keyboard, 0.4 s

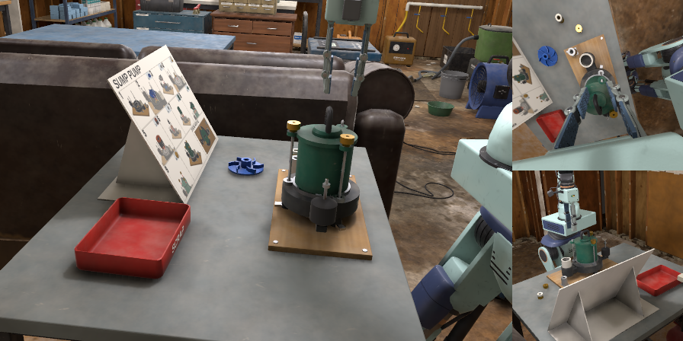R 184 223 964, -1 100 1, 99 1 -17, 42. Base. Camera 481, 2 40 92, 100 -5 0

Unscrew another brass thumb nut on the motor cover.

> a1 r43 s73 e30
